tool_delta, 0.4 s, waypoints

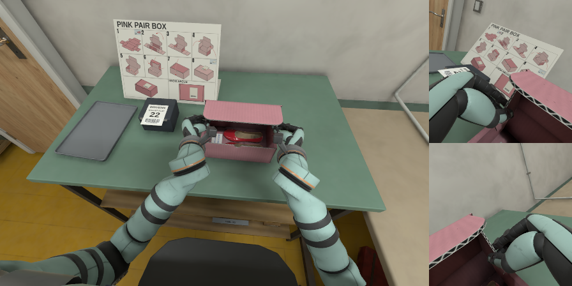R 182 414 358, -39 39 83, 90 -1 43, 2, tips 13 31 104, 18 46 107, 4 45 106. L -30 414 384, 57 40 72, 78 1 -62, 2, tips 14 -33 104, 17 -48 106, 2 -46 106. Base. Head 6 50. Camera 1409, -1 81 59, 100 1 0

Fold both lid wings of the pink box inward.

R470494506506498500498t503523489i498479490m500489494 L470505506494499501498t502478490i500518492m502512494 B499499500 E499500
